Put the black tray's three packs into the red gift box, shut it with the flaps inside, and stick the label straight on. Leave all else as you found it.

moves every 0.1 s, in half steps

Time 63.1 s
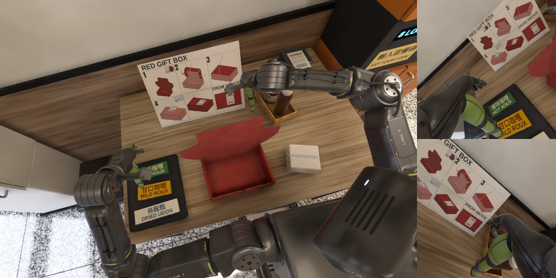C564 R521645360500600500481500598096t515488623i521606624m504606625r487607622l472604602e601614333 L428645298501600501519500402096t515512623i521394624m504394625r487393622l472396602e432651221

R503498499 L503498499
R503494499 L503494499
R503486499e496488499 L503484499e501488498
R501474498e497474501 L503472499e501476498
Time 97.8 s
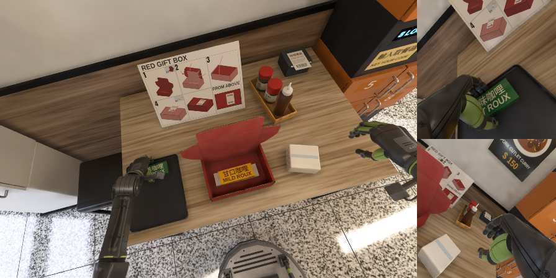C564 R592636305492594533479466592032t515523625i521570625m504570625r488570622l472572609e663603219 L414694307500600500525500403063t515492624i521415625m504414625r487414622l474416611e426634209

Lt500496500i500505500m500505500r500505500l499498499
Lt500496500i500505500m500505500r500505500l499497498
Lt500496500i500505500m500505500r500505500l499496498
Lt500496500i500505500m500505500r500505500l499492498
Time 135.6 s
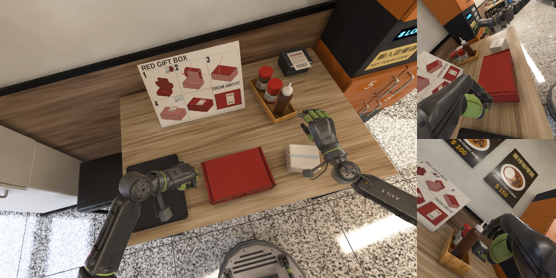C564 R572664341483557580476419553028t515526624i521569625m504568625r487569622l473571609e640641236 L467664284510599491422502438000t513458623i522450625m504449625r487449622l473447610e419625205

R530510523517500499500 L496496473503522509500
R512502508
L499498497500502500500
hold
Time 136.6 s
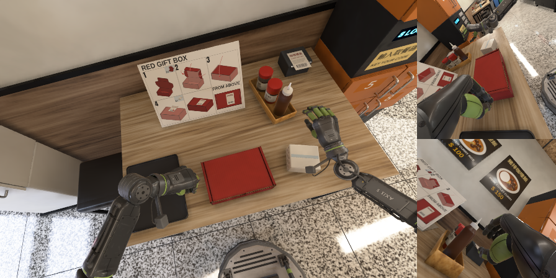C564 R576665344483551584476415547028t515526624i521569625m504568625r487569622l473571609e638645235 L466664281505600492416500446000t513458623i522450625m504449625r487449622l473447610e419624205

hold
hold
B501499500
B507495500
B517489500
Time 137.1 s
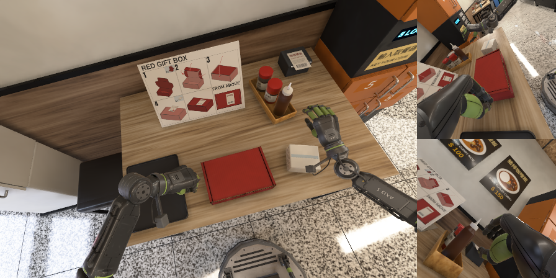C564 R576664345484551584476415547028t515526624i521569625m504568625r487569622l473571609e639645237 L467663282505600492416500446000t513458623i522450625m504449625r487449622l473447610e419624206

B528481501
B538475501
B545470500
B549467500
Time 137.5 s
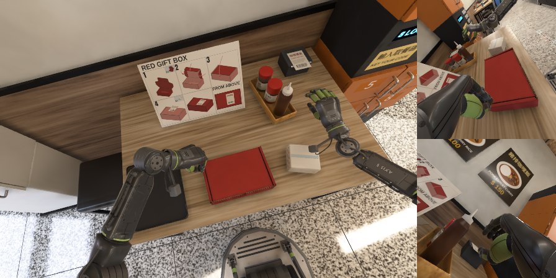C564 R584665366484552584476415547028t515526624i521569625m504568625r487569622l473571609e645645254 L474664303505600492416500446000t513458623i522450625m504449625r487449622l473447610e426624223

B551465501
B552465501
B550466501
B546469501
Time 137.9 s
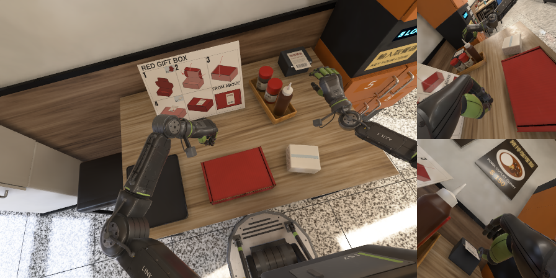C564 R593665391483552584476415547028t515526624i521569625m504568625r487569622l473571609e655645279 L484664328505599491416500446000t513458623i522450625m504449625r487449622l473447610e435624248

B539474500
B531479500
B521486500
B510493500
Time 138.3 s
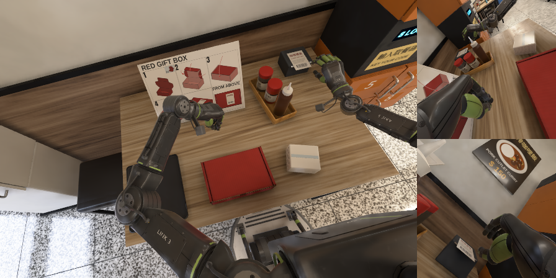C564 R598665405483552584476415547028t515526624i521569625m504568625r487569622l473571609e661644295 L489664341505599491416499446000t513458623i522450625m504449625r487449622l473447610e441624263

hold
hold
hold
hold
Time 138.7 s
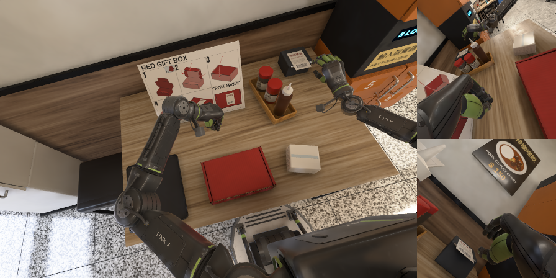C564 R598664404483551584475415547028t515526624i521569625m504568625r487569622l473571609e661645296 L489663340505600492416500446000t513458623i522450625m504449625r487449622l473447610e441624264

hold
hold
hold
hold
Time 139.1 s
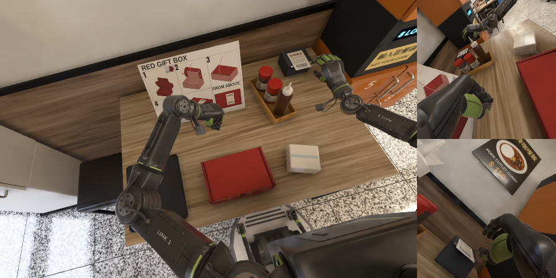C564 R598665405483551584476415547028t515526624i521569625m504568625r487569622l473571609e661645296 L489664341505600491416500446000t513458623i522450625m504449625r487449622l473447610e441624264

hold
R498514511
R495530526t500501500i500499500l500499500
R493536532500498500500m500499500 Li500499500
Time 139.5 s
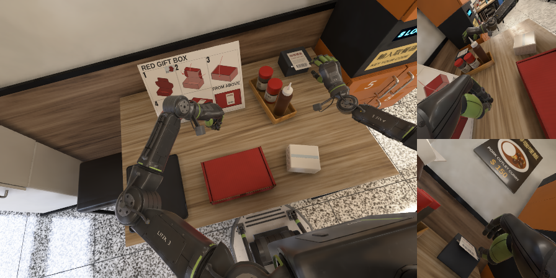C564 R597669408483552584475415547027t515526624i521568625m504568625r487569622l473571609e658647297 L489664341505600492416500446000t513458623i522450625m504449625r487449622l473447610e441624264

R493538532r500499500
R494538530
R493536532t500501500i500499500l500499500
R494528534
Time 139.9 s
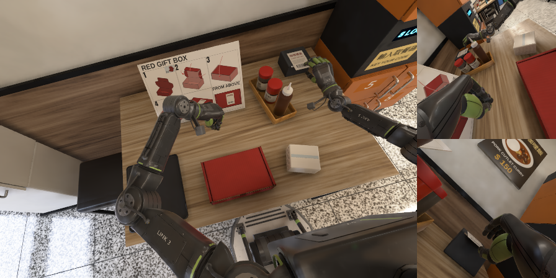C564 R596678416482552584475415547025t515527624i521567625m504567625r487568622l473570609e649650302 L489664341505600492416500446000t513458623i522450625m504449625r487449622l473447610e441624264

R493520536r500499500
R494512534500500500500m500499500
R494508530
R496502517
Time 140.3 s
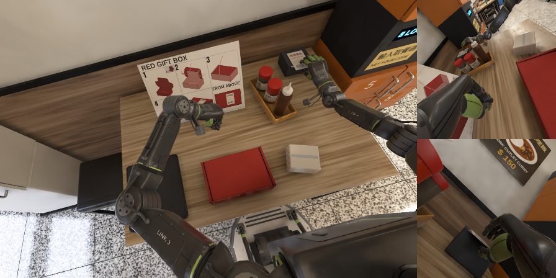C564 R594681423482551584475415547025t515527624i521567625m504567625r488567622l473569609e640648308 L489664341505600492416500446000t513458623i522450625m504449625r487449622l473447610e441624264

R498498503
R501496498500500500500
Rt500505500i500495500m500495500r500495500l500495500
hold
Ri500495500m500495500r500495500l500495500 Li501498500
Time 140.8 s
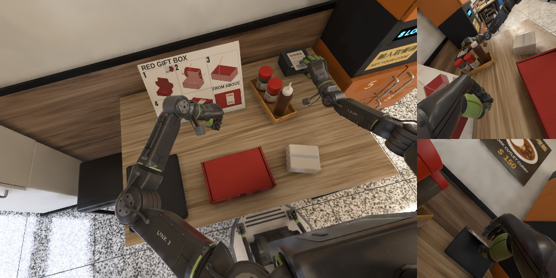C564 R594681423482552584475415547017t515531624i521563625m504563625r488563622l473566609e639647309 L489664341505600492416500446000t513458623i522450625m504449625r487449622l473447610e441624264

Rt500504500i500495500m500495500r500495500l500495500
Rt500504500i500495500m500495500r500495500l500495500
Rt500504500i500494500m500495500r500495500l500495500
Rt500504500i500494500m500495500r500494500l500495500
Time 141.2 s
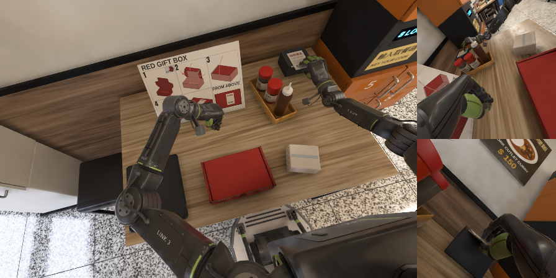C564 R594681423482552584475415547007t515535624i521557626m504557625r487557622l473560609e639647309 L489664341505600492416500446000t513458623i522451625m504449625r487449622l473447610e441624264

Rt500504500i500494500m500495500r500494500l500495500
Rt500504500i500495500m500495500l500495500 Li500498500
Rt500505500i500499499
Rt500503499i499495498m500500499r500495500l500494500
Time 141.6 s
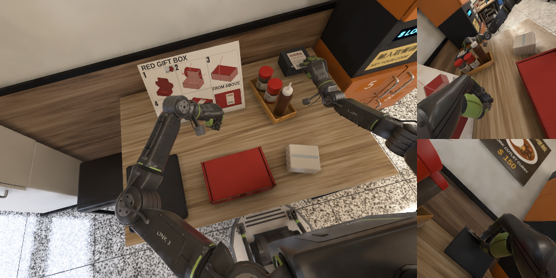C564 R594681423482551584475415547001t515537625i521554627m504552626r487552622l473554609e639647309 L489664341505600492416500446000t513458623i522450625m504449625r487449622l473447610e441624264

Rt501509497i499493497m500499498
Rt501514494i499491496m500497498
Rt502516494
Rt502515494
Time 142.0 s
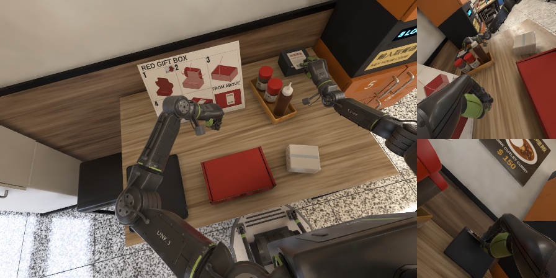C564 R594681423482551584475415546000t515538624i521552626m504551624r487547622l473549609e639647309 L489664341505600492416500446000t513458623i522450625m504449625r487449622l473447610e441624264

hold
Rt501513495
hold
hold
R500480500
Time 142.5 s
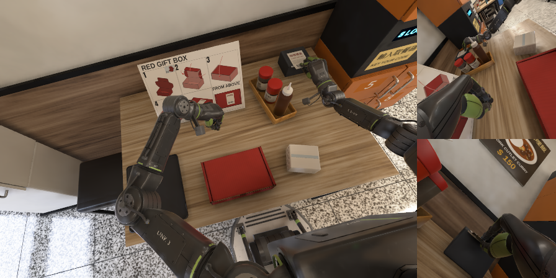C564 R594681423482551584475415546000t515539624i521552626m504550624r487547622l473549609e639647309 L489664341505600492416500446000t513458623i522450625m504449625r487449622l473447610e441624264

R499458504
R498442506
R499436509503500499500
R496430514506500502500t501510497i500496498
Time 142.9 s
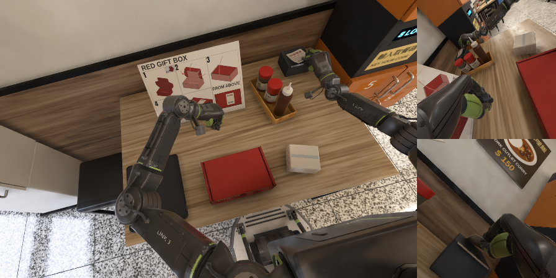C564 R594670426482551584475415546000t515539624i520549625m504551625r487547622l473549609e642645309 L489664341505600492416500446000t513458623i522450625m504449625r487449622l473447610e441624264

R498430513506500502500i500497498m501497498
R506438487506500502500
R518450455t502511496
R527466427503498499500e573504452
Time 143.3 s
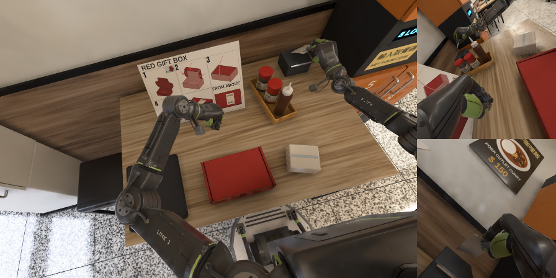C564 R595658423482548586476413543000t515539624i521549625m505551624r487547622l473549609e648645306 L489664341505599491416500446000t513458623i522450625m504449625r487449622l473447610e441624264

R531478415t502513495m500496498e579494447
R532490406i500496498e577488443
R530496402e574480439
R530500395502498501500e574474436
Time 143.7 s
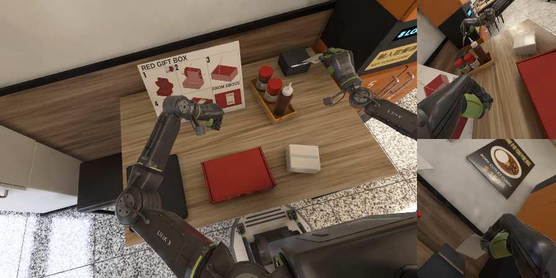C564 R601655406481547586475413542000t515539624i521549625m505551624r487547622l473549609e665642293 L489663341505600492416500446000t513458623i522450625m504449625r487449622l473447610e441624264

R527504388500496500500e571466434
R526508385500496500500e565458435
R527506391500496500500
R522506409500496500500
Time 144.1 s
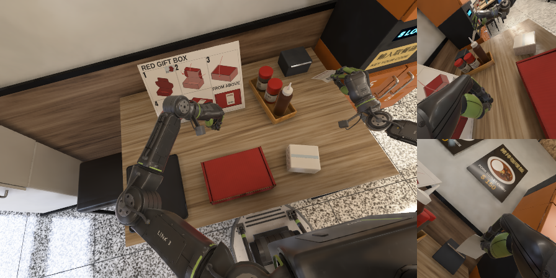C564 R608656380479547586474413542000t515539624i521549625m505551624r487547622l473549609e680633280 L489664341505600492416500446000t513458623i522450625m504449625r487449622l473447610e441624264

R516504429
R508504460
hold
hold
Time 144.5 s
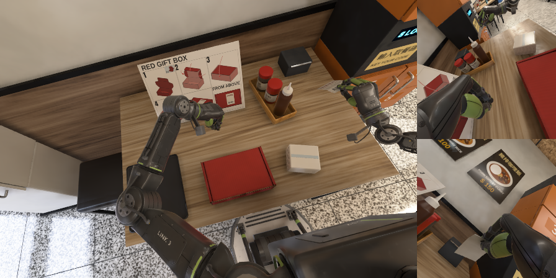C564 R611657370478547585474413542000t515539624i521549625m505551624r487547622l473549609e684627275 L489664341505600492416500446000t513458623i522450625m504449625r487449622l473447610e442624264

hold
hold
Rt503513495i499497498m500495497
B497502500
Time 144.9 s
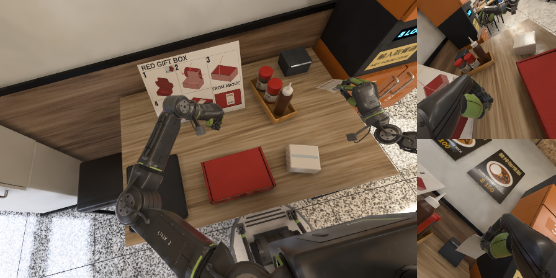C564 R611657370478547585474413542000t515539624i521549625m504551624r487547622l473549609e684627275 L489664341505600492416500446000t513458623i522450625m504449625r487449622l473447610e442624264

Lt501497499 B487506501
B473512503
B460518504
B452521505
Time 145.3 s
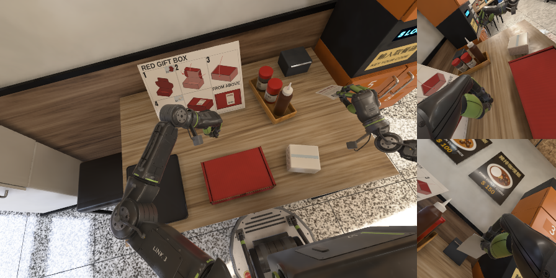C564 R608657360477547585474413542000t515539624i520549625m504551624r487547622l473549609e681627265 L486664330505599491416499445000t513458623i522450625m504449625r487449622l473447610e438624252

B448523505
B449523505
B455520504
B466515503
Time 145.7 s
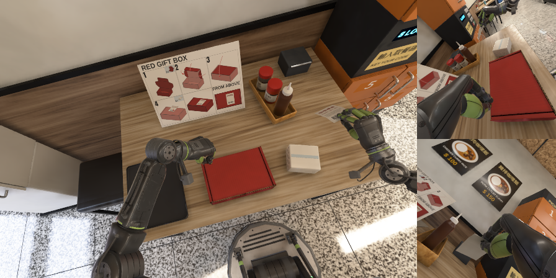C564 R601657336476547585473413541000t515539624i520549625m504551624r487547622l473549609e676627243 L480663304505600492417500444000t513458623i522450625m504449625r487449622l473447610e434624227

B480509502
hold
hold
hold
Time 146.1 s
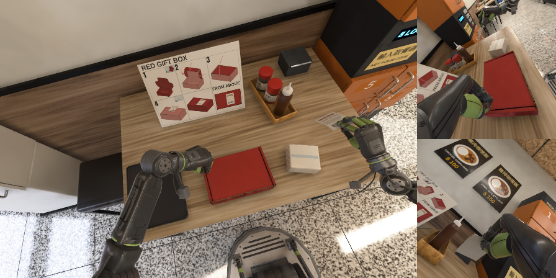C564 R599657330476547585473413541000t515539624i520549625m504551624r487547622l473549609e675628238 L478663298506600492417500444000t513458623i522450625m504449625r487449622l473447610e433624221

hold
hold
hold
hold
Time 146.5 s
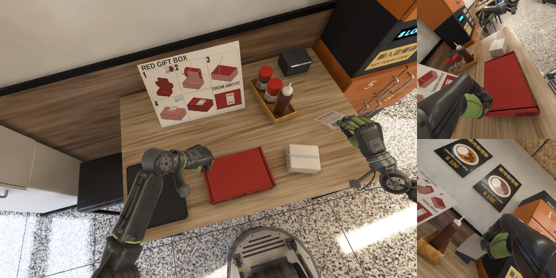C564 R600657331476547585473413541000t515539624i520549625m504551624r487547622l473549609e675627238 L479663299505600492417500444000t513458623i522450625m504449625r487449622l473447610e433624221

R500498500
hold
hold
R478498483 Lt500498499
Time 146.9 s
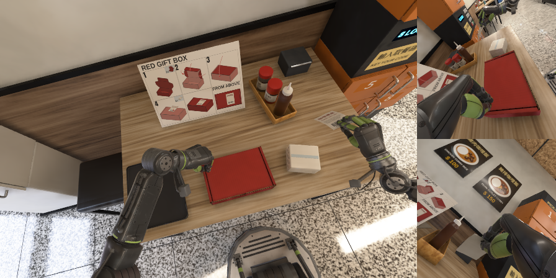C564 R600657332476547585473413541000t515539624i520549625m504551624r487547622l473549609e675627238 L479664299505599492417500444000t513458623i522450625m504449625r487449622l473447610e433624221

R453498469
R432500457500502500500
R421500452
R414502449
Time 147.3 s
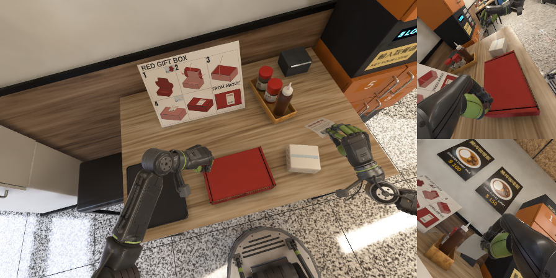C564 R587657323477547585474413541000t515539624i520549625m504551624r487547622l473549609e671636239 L479664299505600492417500444000t513458623i522450625m504449625r487449622l473447610e433624221

R411500450500502500500e453568517
R409500453e444570518
R409500456e436570517 Lt501497499
R410500459e428570514
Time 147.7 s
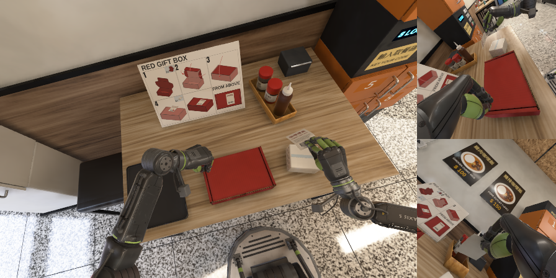C564 R569657314478547585474413541000t515539624i520549625m504551624r487547622l473549609e659651243 L479664299505600492417500444000t513458623i522450625m504449625r487449622l473447610e433624221

R409502460e420568511
R406502464e413564511
R405500465e407556510
R405500465e405550506
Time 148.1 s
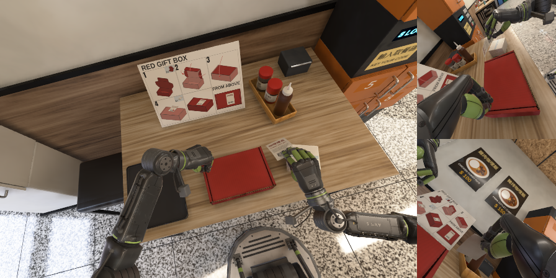C564 R546658305478547585474413541000t515539624i520549625m504551624r487547622l473549609e640665245 L479664299505600492417500444000t513458623i522450625m504449625r487449622l473447610e433624221

R407500467e402542502
R407502467t504513496i500498499e403536498
R408502465e404528496
R414508467500500500500e411522493
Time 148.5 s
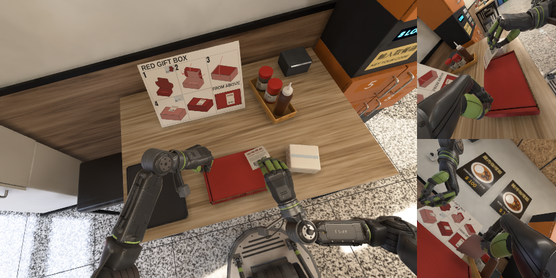C564 R526658298478547586474413541000t515539624i520550625m504551624r487547622l473549609e619673245 L478664299505600492417500444000t513458623i522450625m504449625r487449622l473447610e433624221

R425514469e424516488
R453524473e455510484
R483536479e487508484
R500542486e504506486
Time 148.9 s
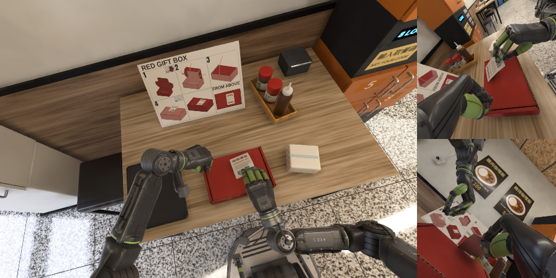C564 R514663293478547586474413541000t515540624i521550625m504551624r487547622l473549609e608676241 L478664299506600492417500444000t513458623i522450625m504449625r487449622l473447610e433624221

R505536489 Li500499500
R503520492
hold
hold
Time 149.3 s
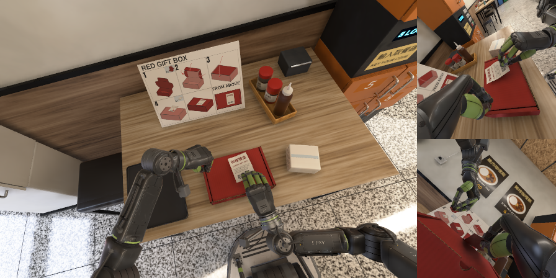C564 R514669291478547586474413541000t515540624i521550625m504551624r487547622l473549609e609677240 L478664299506600492417500444000t513458623i522451625m504449625r487449622l473447610e433624221

hold
hold
hold
R506498499
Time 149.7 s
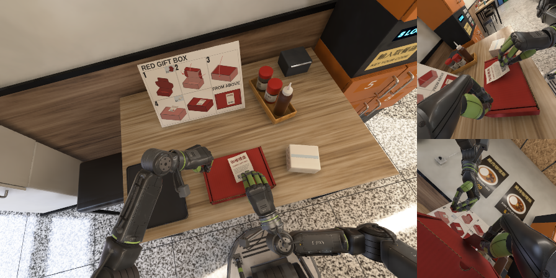C564 R514669291478547586474413541000t515540624i521550625m504551624r487547622l473549609e609677240 L478664299506599492417500444000t513458623i522451625m504449625r487449622l473447610e433624221

R507500500
hold
hold
Li500498500
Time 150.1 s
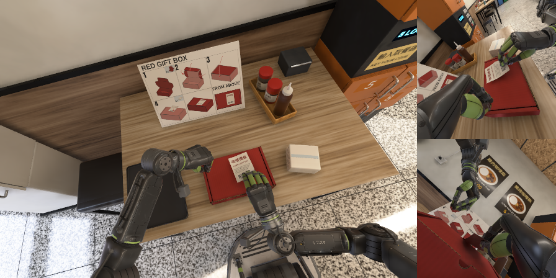C564 R515669291478547586474413541000t515540624i521550625m504551624r487547622l473549609e610677240 L478664299506600492417500444000t513458623i522451625m504449625r487449622l473447610e433624221

Lt500498499
R499500494500504500500 L514500500
R495506489500510500500 L538506504
R493510486500510500500 L559512508
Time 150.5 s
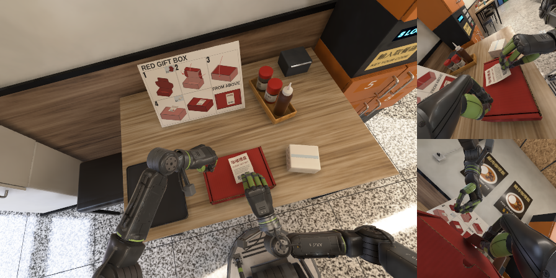C564 R514670290481547586475413542000t515540624i521550625m504551624r487547622l473549609e607677238 L482664299506599492417500444000t513458623i522451625m504449625r487449622l473447610e434625223

R496512485 L567514511
R498512489 L570514511
L570514511
L565514510
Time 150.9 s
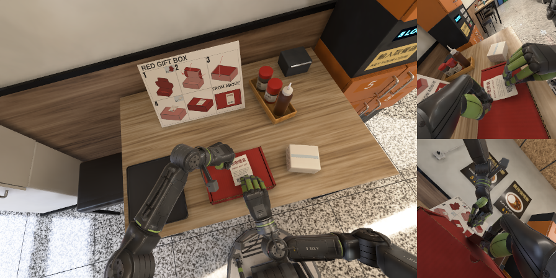C564 R513672288483547587476413543000t515540624i521550625m504551624r487547622l473549609e605678236 L498669303505599491417499444000t513458623i522451625m504449625r487449622l473447610e440628229

L561512510501498498500
L546508507
L522502503500500500500
hold
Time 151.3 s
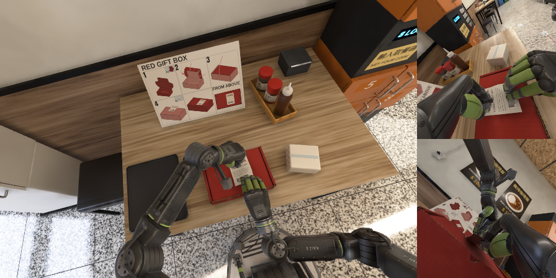C564 R513672288483547587476413543000t515540624i521550625m504551624r487547622l473549609e605678236 L506671304506599491418500443000t513458623i522451625m504449625r487449622l473447610e444630233

hold
hold
L503510499
L506522499e501506498
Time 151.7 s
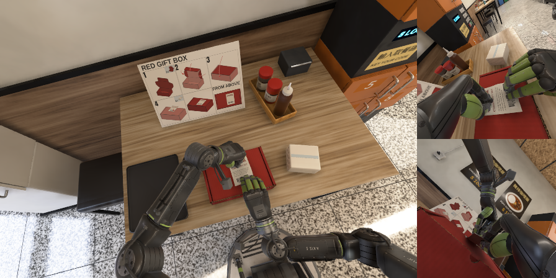C564 R513672288483547587476413543000t515540624i521550625m504551624r487547622l473549609e605678236 L505671304506599491418500443000t513458623i522451625m504449625r487449622l473447610e444630233

L507526500e503506499
L506522499
L504520498
L501518498
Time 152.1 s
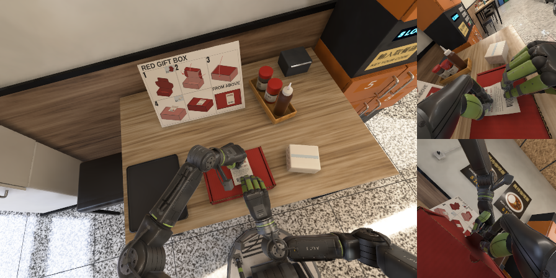C564 R513673288483547587476413543000t516539624i521550626m504550623r487547622l473549609e605678236 L506676305506599492418501443000t513459623i522452625m504450624r487449622l473447610e445632233

Rt502512495i500496498 Lt501497499
L499516497i501496501
hold
hold
